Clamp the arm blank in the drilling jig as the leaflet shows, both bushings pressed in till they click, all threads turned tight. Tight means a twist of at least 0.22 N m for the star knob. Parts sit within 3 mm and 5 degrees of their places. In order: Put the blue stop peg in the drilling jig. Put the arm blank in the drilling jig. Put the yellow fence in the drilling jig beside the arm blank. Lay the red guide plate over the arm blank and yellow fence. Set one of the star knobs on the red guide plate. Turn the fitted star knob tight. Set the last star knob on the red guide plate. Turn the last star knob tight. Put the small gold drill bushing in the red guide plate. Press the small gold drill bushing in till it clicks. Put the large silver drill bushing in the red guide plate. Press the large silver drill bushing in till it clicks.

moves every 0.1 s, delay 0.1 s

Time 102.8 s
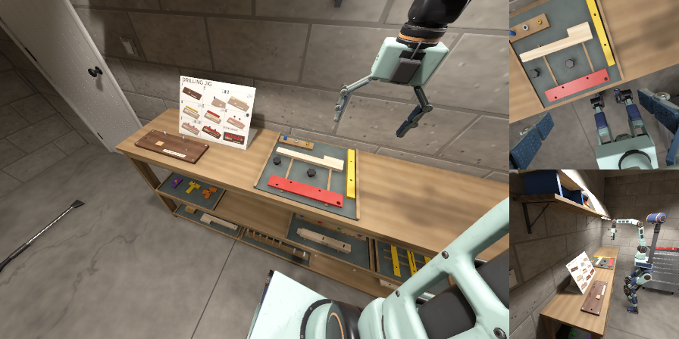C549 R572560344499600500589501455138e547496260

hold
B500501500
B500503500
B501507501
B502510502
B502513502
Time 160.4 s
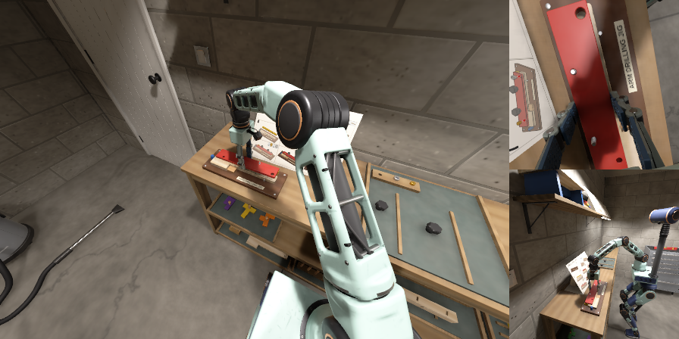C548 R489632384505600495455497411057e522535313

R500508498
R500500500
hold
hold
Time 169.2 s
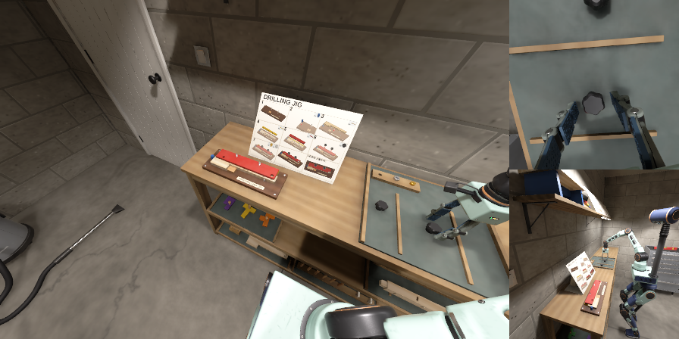C549 R655635308499600500529500596057e605521250

R500500500
hold
hold
hold
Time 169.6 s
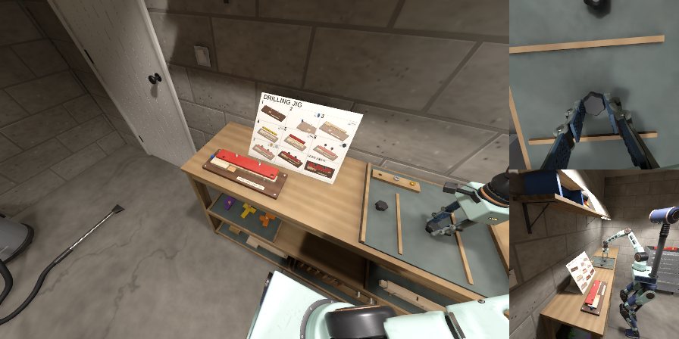C549 R655635309500600500529500596035e605522250

hold
R500486500
R497471501500499500500
R483464508500495500500
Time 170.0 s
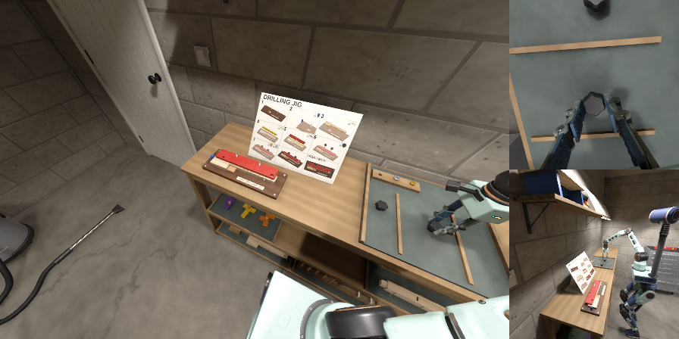C549 R654631309500600500529500596035e604521249

R466468516500491500500
R453475523499487500500
R446482526500485501500
R443487528500485501500e480487505
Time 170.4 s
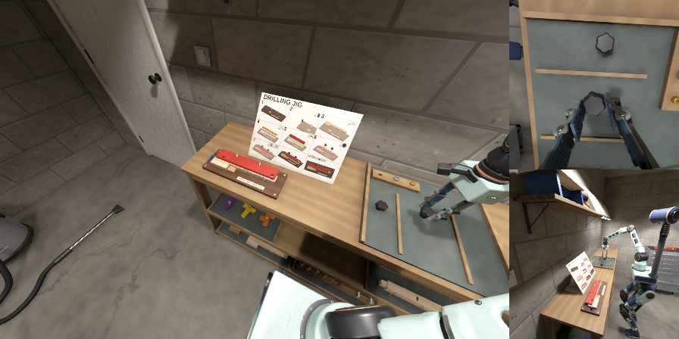C549 R639618316500600500513500599035e595512250

R442488528500484501500
R443491527500484501500
R443493527500484501500
R442494529500484501500
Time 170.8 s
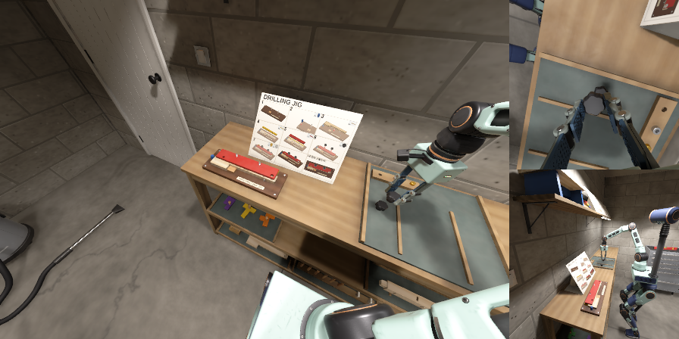C549 R613613328500600500489500599035e585507253

R442495529500484501500
R442496528500484501500
R442497528500484501500
R442497528501484501500
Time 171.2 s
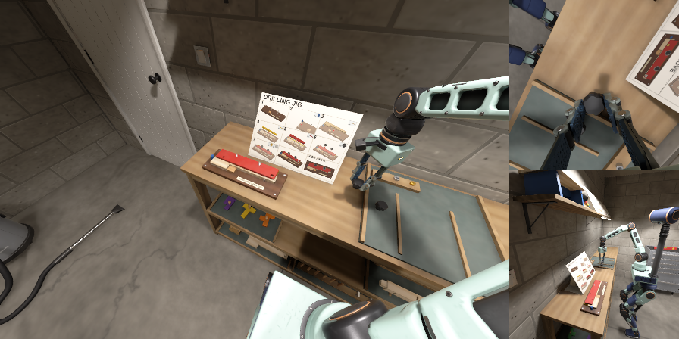C549 R587611341500600500465500594035e580505260

R443497528501484500500e497507523
R443497528501484500500e497509527
R442498528500484501500
R442499528500485501500
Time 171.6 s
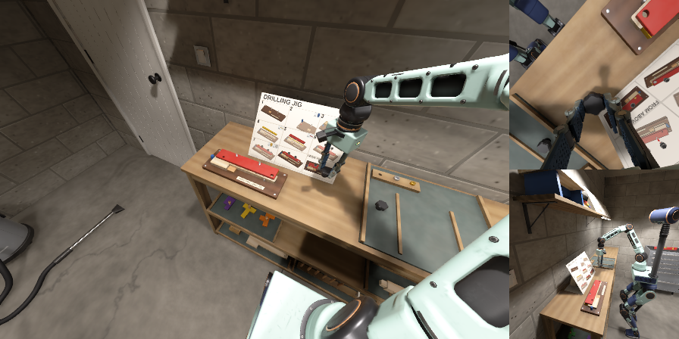C549 R562610353500600500443500582035e578508271

R442499529501485501500
R441499529501484501500
R443499528501484500500
R442499528501484500500
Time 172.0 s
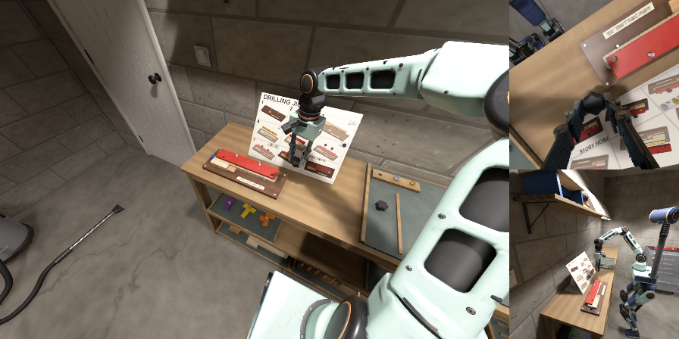C549 R536610366499600499425500566035e573514287

R442499528501484501500
R443500528501484501500
R443501528501484501500
R442502527501485500500
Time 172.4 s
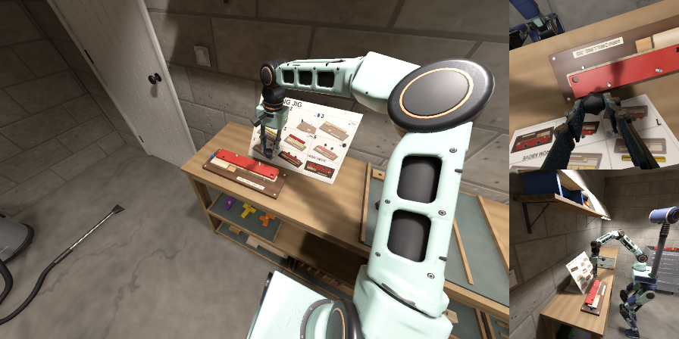C549 R510609378499600499411500546035e561525304

R441503528501484500500
R444504528501485500500
R448507526501486501500
R464516517501490501500
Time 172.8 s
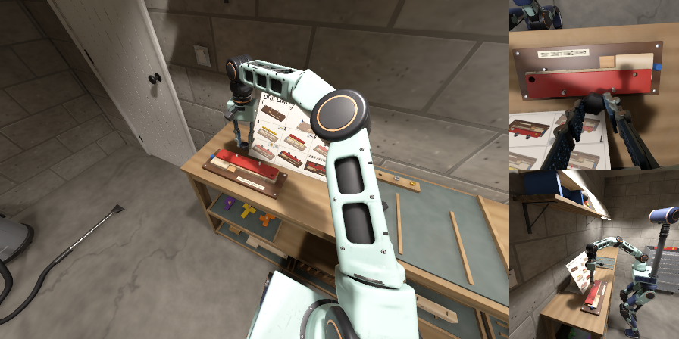C549 R485611390499600498403500524035e539539318

R483523508502495500500
R496519504
R501511502
R501505501
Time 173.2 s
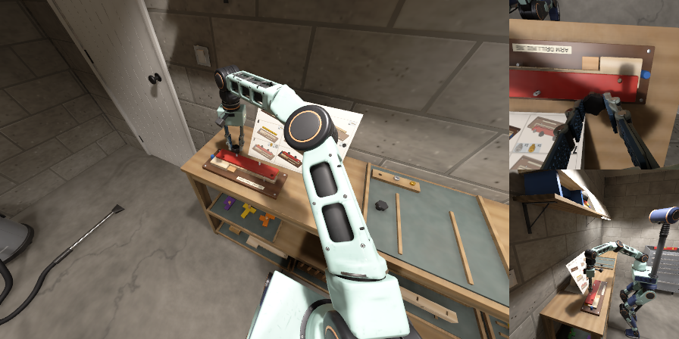C549 R478619394499600500401499517035e528549322

hold
hold
R500500500
R500502500
R499504500499500500500
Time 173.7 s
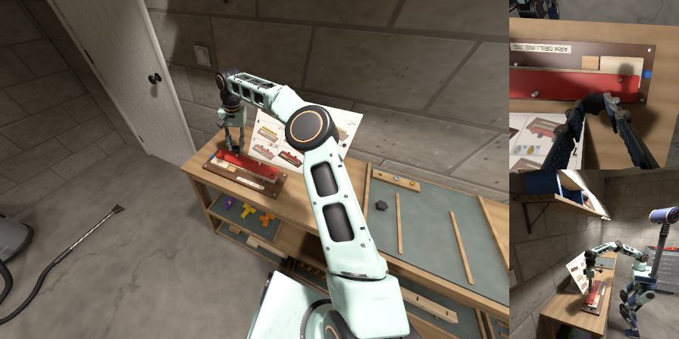C549 R478620394499600500401499517035e529549322

R499506500
R499506500e502505502
R500505500
R500506500
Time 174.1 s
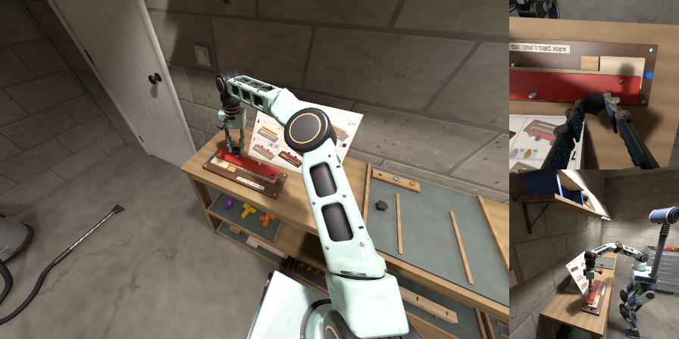C549 R478622394499600499401499517035e529551322

R500506500
R500504500
R500502500
hold
hold
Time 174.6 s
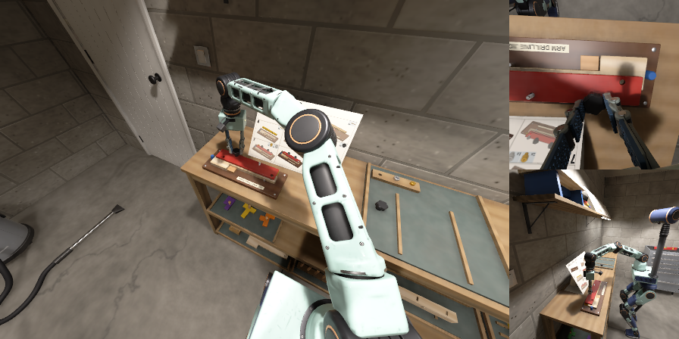C549 R478624394499600499401499517035e529552323

R499501499500524500500
R499501499500548500500
R499501499500555500500
R499501499500556500500
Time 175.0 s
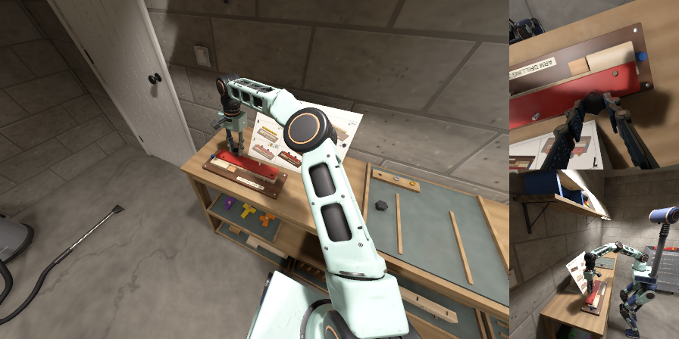C549 R478624394499600499419500559035e528550322

R499501500500556500500
R499501500500556500500e497497498
R499501500500556499500
R499501500500556499500
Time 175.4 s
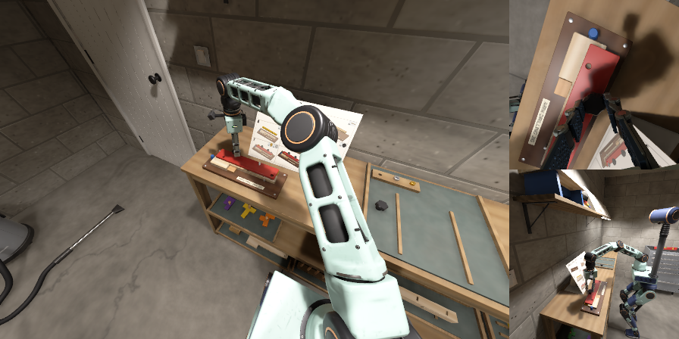C549 R478624394499600500491500600035e527548321

R499501500500557500500
R499501500500556500500
R499501500500556500500
R499501500500555500500
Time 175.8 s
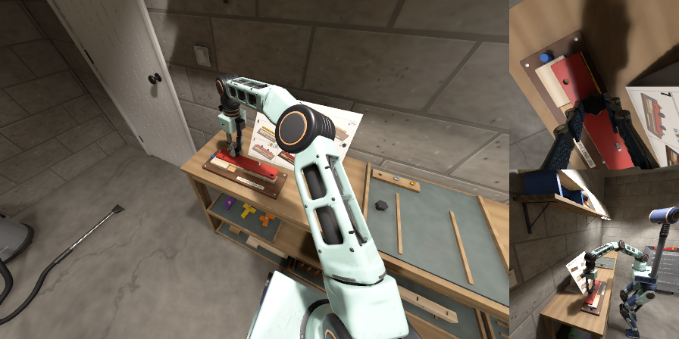C549 R478624394500600499570501572035e524546320

R499501500500555499500e495500499
R499501500500557500500
R499501501500556500500
R499501501500557499500
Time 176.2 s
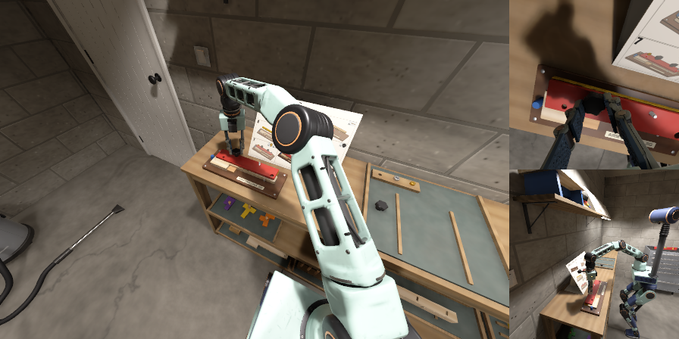C549 R478624394499600499600501494035e522545319

R500501500500556499500
R500501500500555499500
R500501500500555499500
R500501500500556499500
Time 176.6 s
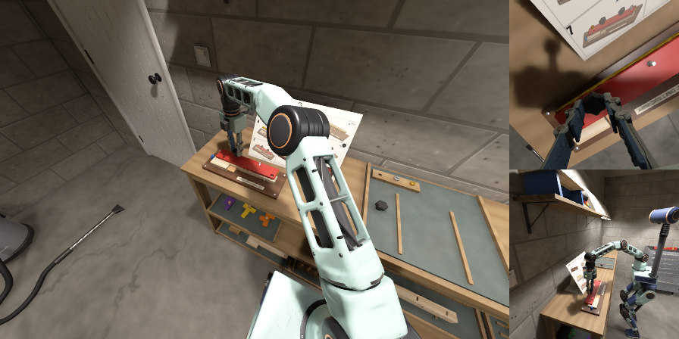C549 R478624394499600499561500421035e519544317

R500501500499556499500
R500501500499556499500
R500501500499556499500
R500501500499552499512e496502498
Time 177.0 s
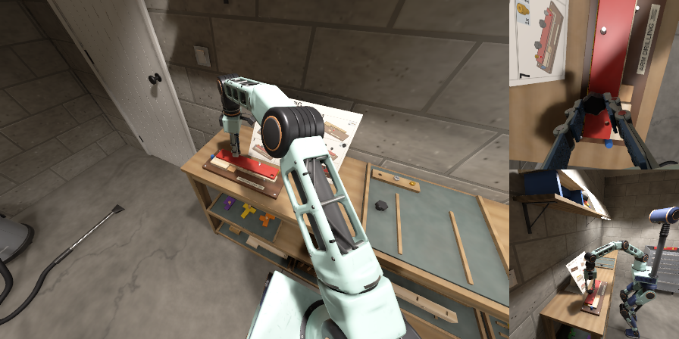C549 R478624394499600499480499402035e516543316

R500501500499532500500
hold
R501500500500501500500
R500500499500496499500
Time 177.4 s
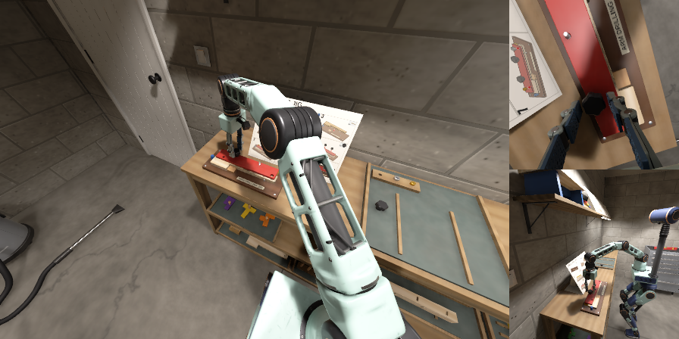C549 R478625394499600499444498417048e515543316

R500500500500475500500
R499500500500453500500
R501500500500444500500
R500500500500442500500
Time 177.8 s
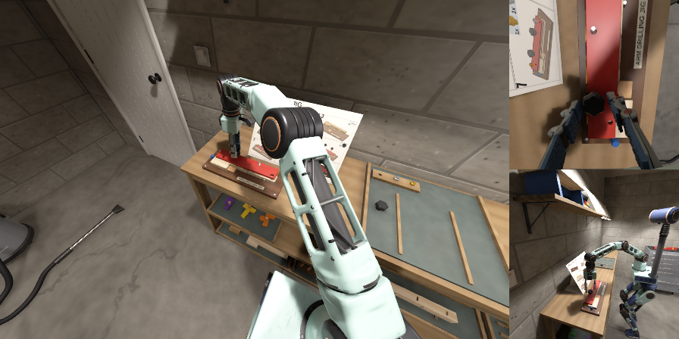C549 R478625394500600499490499401048e515543316

R500500500500442501500
R500500500500442501500
R501500500500442500500
R500500500500442500500e508504505
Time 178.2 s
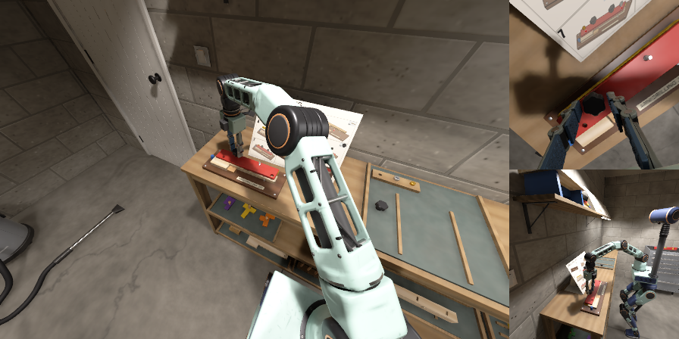C549 R478625394500600499570500429047e518544317

R499500500499441500500
R500500500500442500500
R500500500500442500500
R500500500500441500500
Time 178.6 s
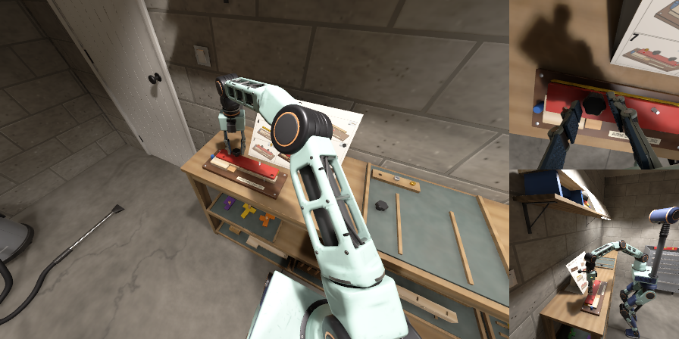C549 R478625394500600500599500510048e522545318

R500501501500443500500
R500500500500442500500
R500500499499441500500
R500500500499441500500e507508505
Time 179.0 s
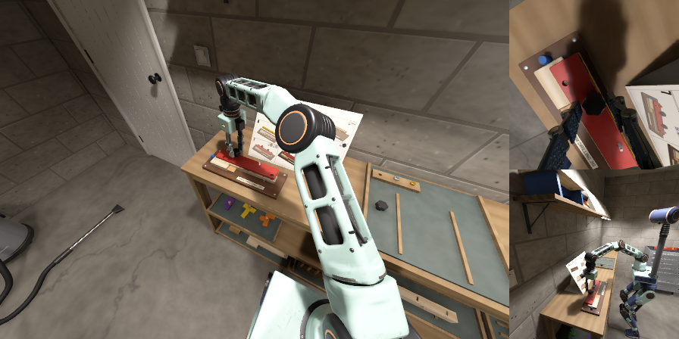C549 R478624394500600500555500583048e524546320

R500500501500442500500
R500500500500442501500
R500500500500441501500
R500500500500441500500
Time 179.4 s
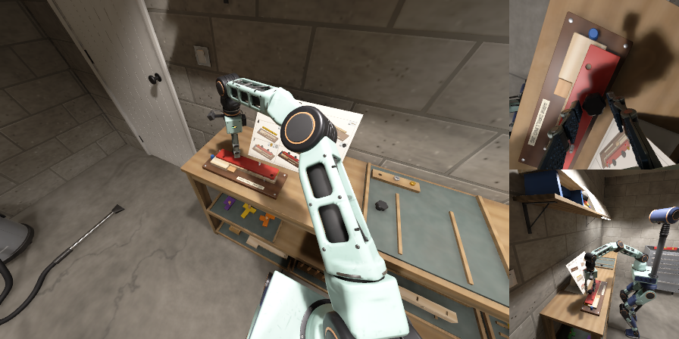C549 R478625394499600499470500595048e527548321

R500500500500442500500
R500500500500441500500
R500501500500441500500e505507504
R500500500500447500479
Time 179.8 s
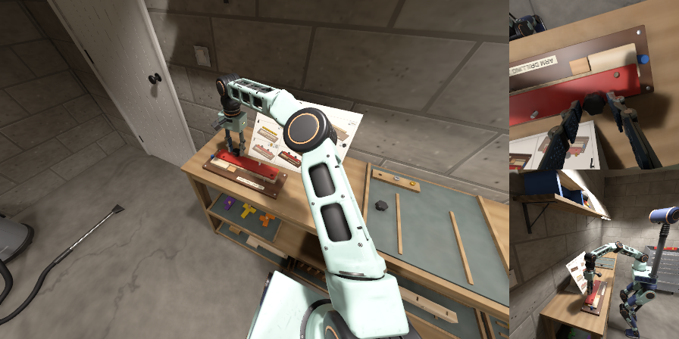C549 R478625394499600499407500536048e528550322

R500500500500467500500
R500500500500489500500
hold
hold
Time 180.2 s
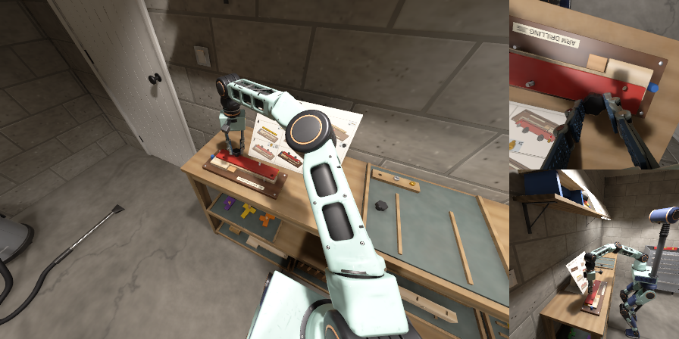C549 R478625394499600499400499496036e530552323

hold
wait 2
R499500500500524500500
R499500500500549500500
R499500500500557500500
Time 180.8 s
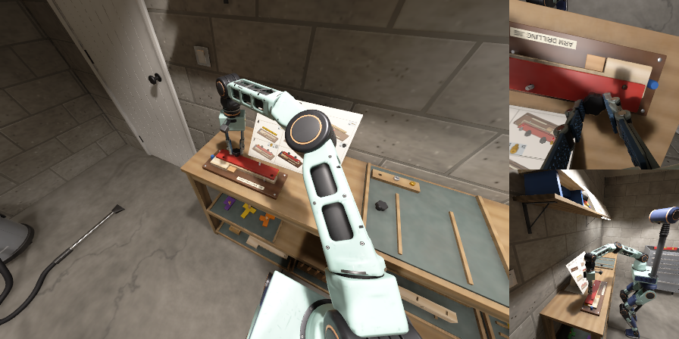C549 R478625394499600499401499511035e529552323

R499500500500558500500
R500500500500558500500e498496498
R500500500500558500500
R500500500500558500500
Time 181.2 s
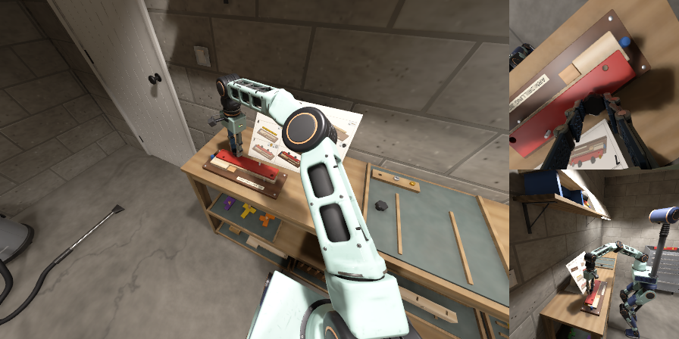C549 R478625394499600499446500584035e528549322

R499500500500558499500
R499500500500559499500
R500500500500558500500
R500500500500559500500e496498498
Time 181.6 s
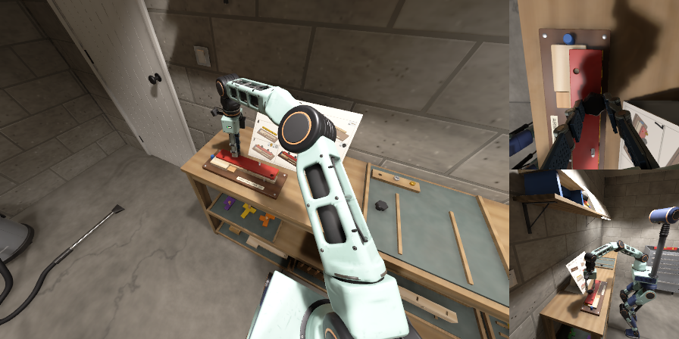C549 R478625394500600500530501595035e525547320

R500500500500558499500
R500500500500558500500
R500500500500559500500
R500500500500559499500
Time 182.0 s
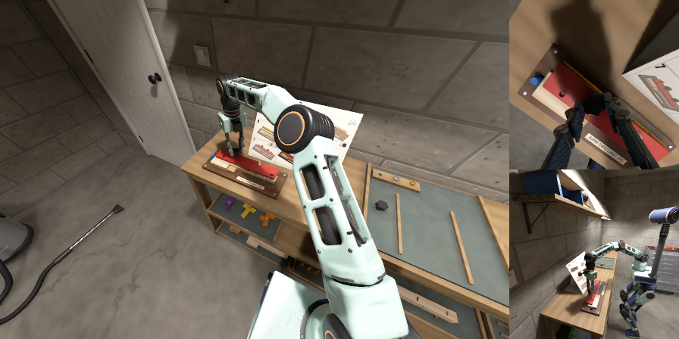C549 R478625394499600499593501537035e523546319

R500500500500559499500
R500500500500558499500
R500500500500557499500
R500500500500558499500e495499498
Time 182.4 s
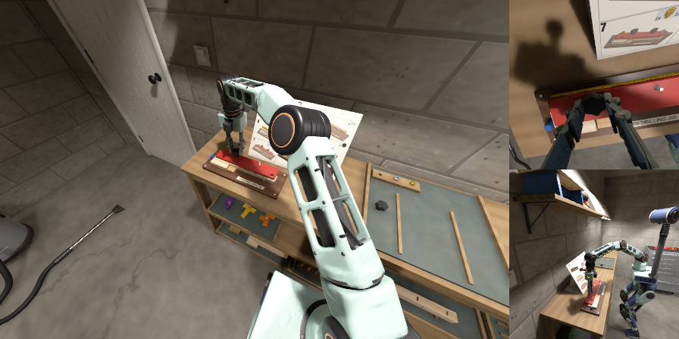C549 R478625394499600499587500451035e520544318

R500500500500559499500
R500500500499559499500
R500500499499558499500
R500500499499558499500
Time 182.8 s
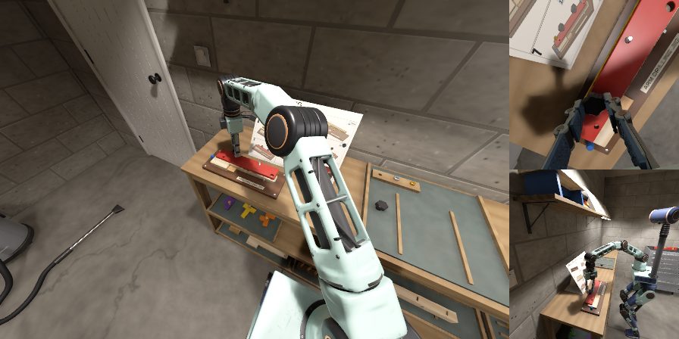C549 R478625394499600499517500401035e517543317

R500500499499554499512
R500500500499533500500
R500500500500512500500
hold
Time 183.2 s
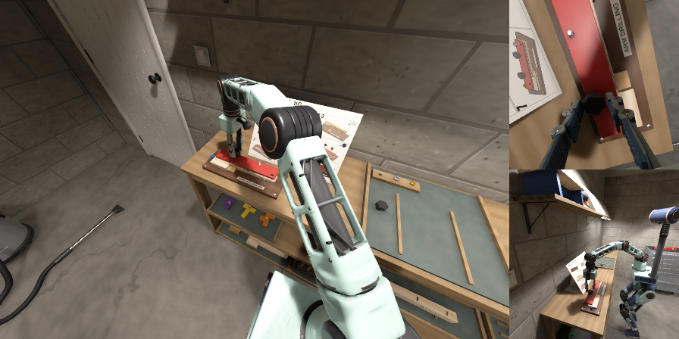C549 R478625394499600499447499415047e515543315

R500500499500496499500
R500501500499475500500
R500501500499453500500
R500500500500443500500
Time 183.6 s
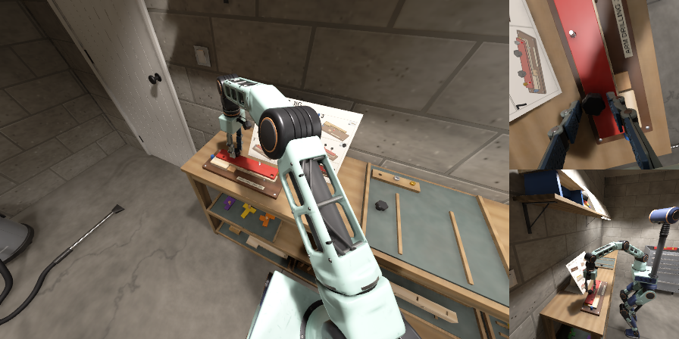C549 R478625394499600499459499409048e515543316

R500500500500442501500e510501504
R500500501500442501500
R501500501500442500500
R500500499500441500500
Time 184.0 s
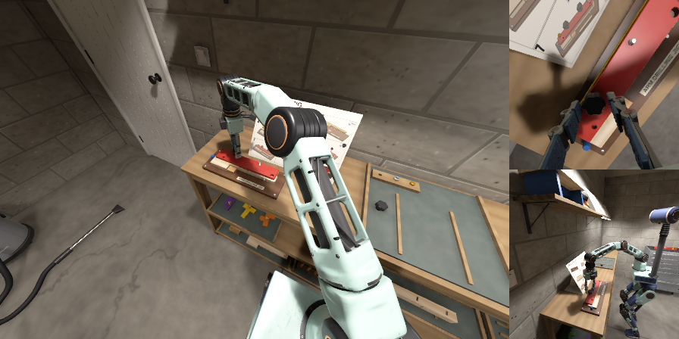C549 R478625394500600499544499410048e518544317

R500500499500441500500
R500500501500442500500
R499500500500442500500
R500500500500442500500e509504504
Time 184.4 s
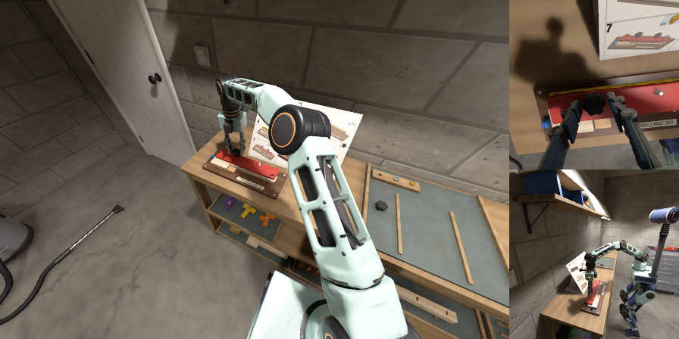C549 R478625394500600500598500478048e520545318

R501500500499442500500
R501500500499442500500
R499500500500442501500
R500500500500442501500
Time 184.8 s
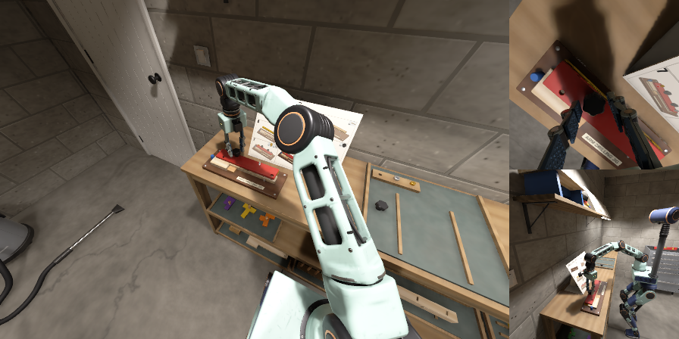C549 R478625394500600499579500562048e524546320

R500501500500441500500
R500500500500442500500
R500500500500442500500
R500500500500442500500e506507504
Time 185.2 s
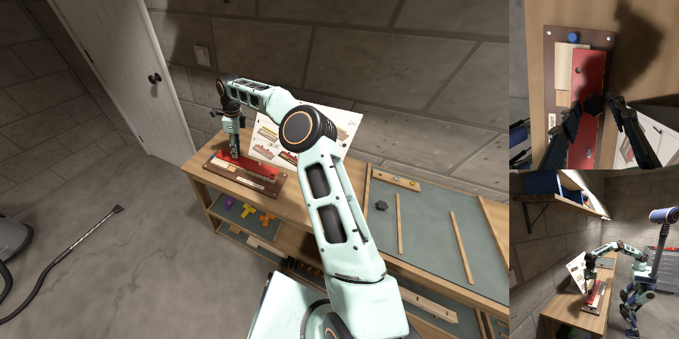C549 R478625394499600500501500600048e526548321

R500500500500442500500
R500500500500442500500
R500500500500442500500
R500500501500442500500
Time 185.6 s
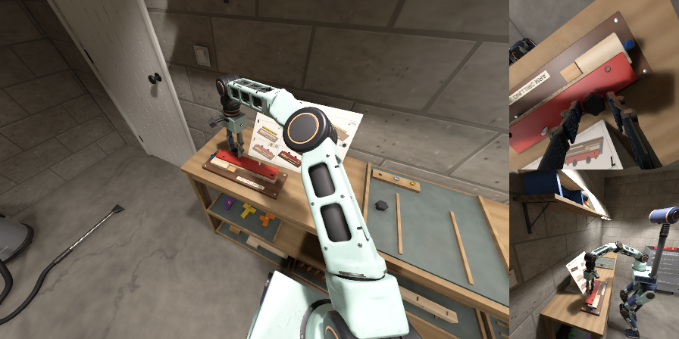C549 R478625394499600499423500564048e528550322

R500500501500446500479
R499500500500466500500
R500500500500489500500
hold
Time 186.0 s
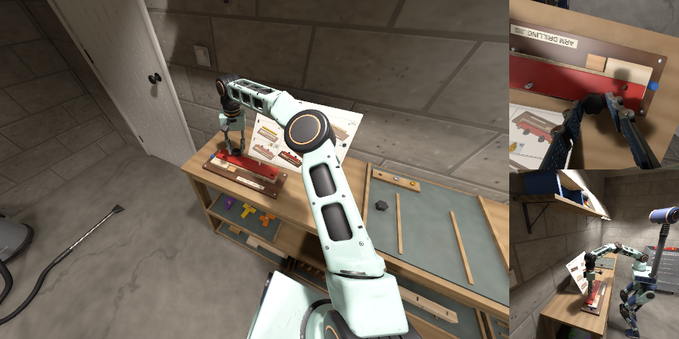C549 R478625394500600499400500497037e529552323

hold
hold
hold
hold
R499500499500524500500
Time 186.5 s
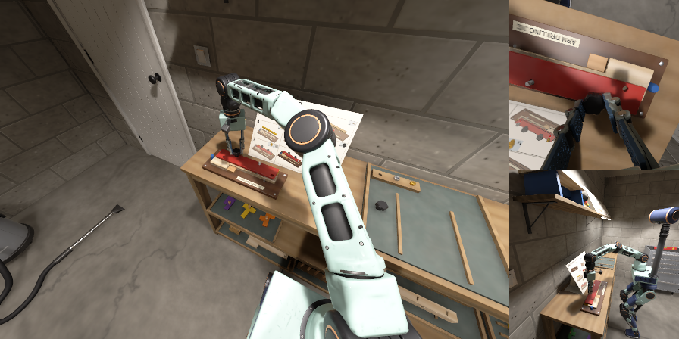C549 R478625394500600499400500495035e529552323

R499500499500549500500e500498499
R499500499500558500500
R499500499500559500500
R499500500500558500500
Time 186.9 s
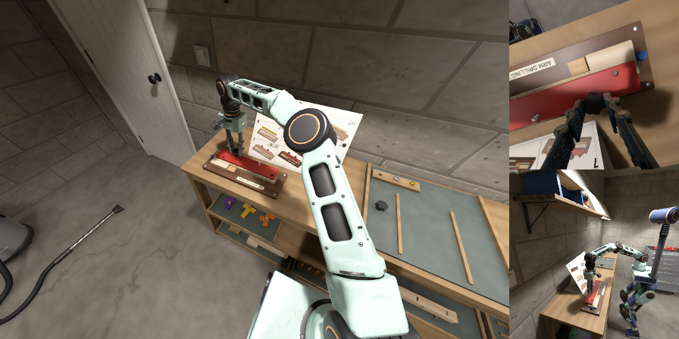C549 R478625394499600499420500560035e529551322

R499500500500559500500
R499500500500559500500
R499500500500559500500
R499500500500558500500
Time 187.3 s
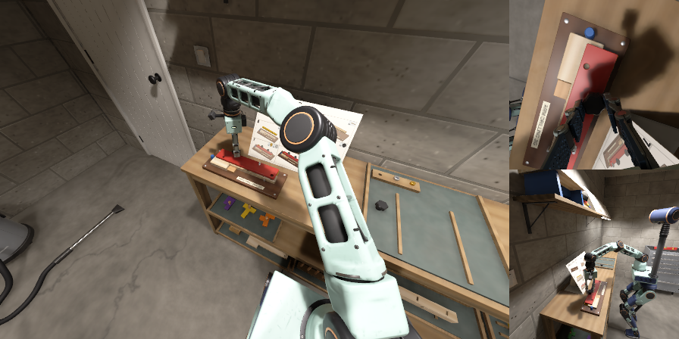C549 R478625394499600499498501600035e526548321

R499500500500557500500e496497498
R499500500500559499500
R499500500500559499500
R499500500500558499500
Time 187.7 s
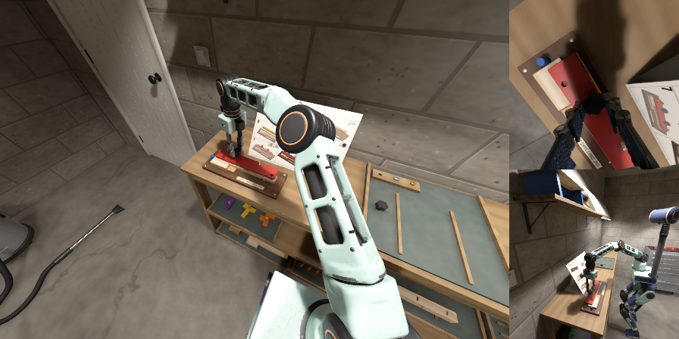C549 R478625394500600499575501566035e524547320

R499500500501559500500
R499501500501559499500
R500501501500559499500e494500498
R500501501500558499500
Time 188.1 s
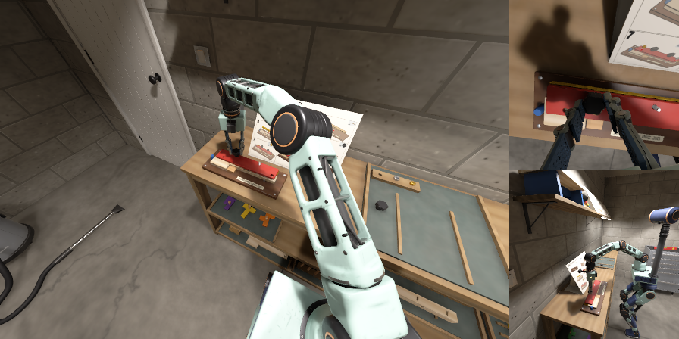C549 R478625394499600499598500482035e521545318

R500501500500559499500
R500501500500558499500
R500501500500557499500
R500501500500558499500
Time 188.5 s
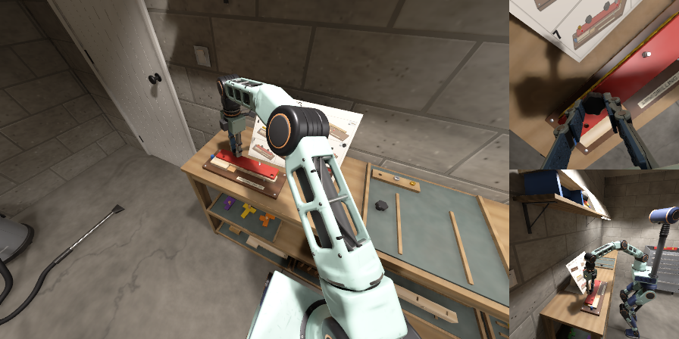C549 R478625394499600499548500412035e519544317

R500501500499559499500
R500501500499559499500e494502499
R500501499499554499513
R500501499499534499500
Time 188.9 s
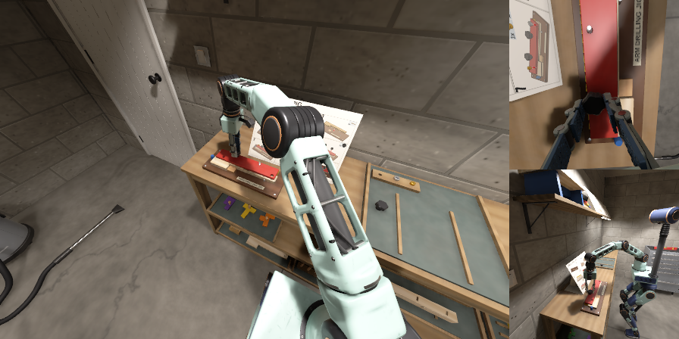C549 R478625394499600500463499407035e516543316

hold
R500499500500501500500
R501499500500496500500
R501500500500475500500
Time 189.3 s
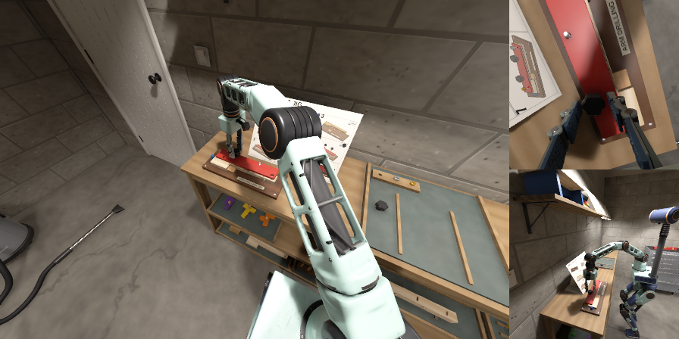C549 R478625394500600499446499416048e515543315

R500500501500453500500
R500500501500444500500
R500500500500442500500
R500500500499442501500
